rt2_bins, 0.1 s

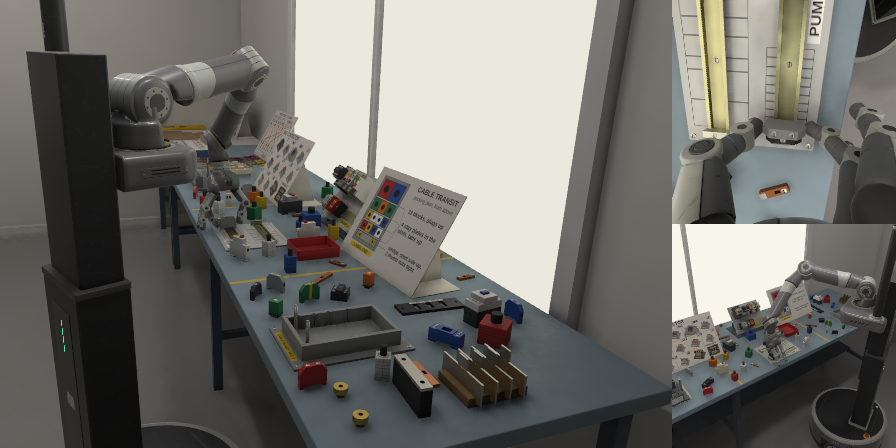R 510 351 40, 1 -19 -98, -93 35 -7, 55, tips 0 -40 175, 30 94 176, 0 39 177, -30 94 177. Base. Camera -520 -1282 608, 66 69 -29, 73 -68 3

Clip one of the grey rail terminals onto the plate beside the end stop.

0 128 128 132 128 128 128 142 128 126 128 128 136 124 128 130 128 128 135 124 128 128 128
